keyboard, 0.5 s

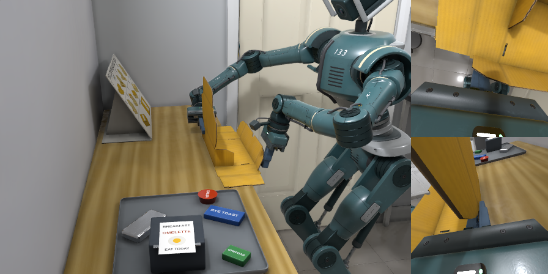R -9 571 1479, 14 34 -93, -99 -1 -15, 2. L 187 601 1247, -25 97 1, -14 -5 99, 0. Base. Camera 1425, -1 38 93, 100 1 0

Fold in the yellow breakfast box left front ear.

R> x2 L> a51 r28 w33 i11 e1 l13
